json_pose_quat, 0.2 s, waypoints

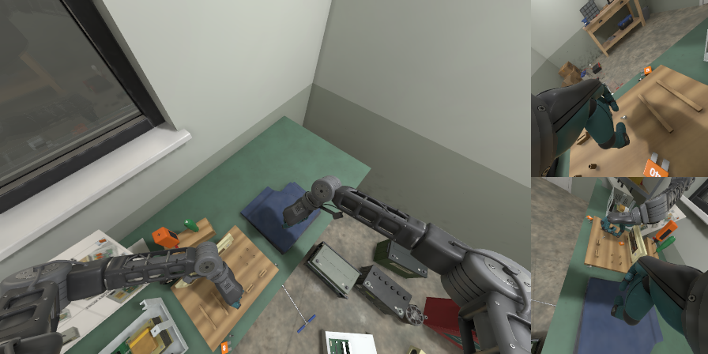R 446 -56 143, 3 -7 -100, -55 83 -8, 4, tips 18 33 107, 18 61 108, 7 43 74, -10 40 66. L 179 130 45, -1 0 -100, 63 78 -1, 15, tips 17 -26 106, 17 -68 108, 7 -44 74, -10 -40 66. Base. Head 11 59. Camera 227 13 827, 51 10 -86, 20 -98 0
{"right": {"position": [0.446, -0.056, 0.143], "rotation": [0.005, -0.288, 0.957, -0.040], "gripper": 0.004, "thumb": [0.018, 0.033, 0.107], "index": [0.018, 0.061, 0.108], "middle": [0.007, 0.043, 0.074], "ring": [-0.010, 0.040, 0.066]}, "left": {"position": [0.179, 0.130, 0.045], "rotation": [0.003, -0.332, -0.943, 0.003], "gripper": 0.015, "thumb": [0.017, -0.026, 0.106], "index": [0.017, -0.068, 0.108], "middle": [0.007, -0.044, 0.074], "ring": [-0.010, -0.040, 0.066]}, "base": [0.000, 0.000, 0.000], "head": [0.199, 1.028]}

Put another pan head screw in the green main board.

{"right": {"index": [0.018, 0.061, 0.107], "ring": [-0.010, 0.040, 0.065]}, "left": {"position": [0.168, 0.122, 0.028], "rotation": [-0.001, -0.345, -0.938, 0.003], "gripper": 0.014, "middle": [0.007, -0.044, 0.073], "ring": [-0.010, -0.040, 0.065]}, "head": [0.200, 1.028]}
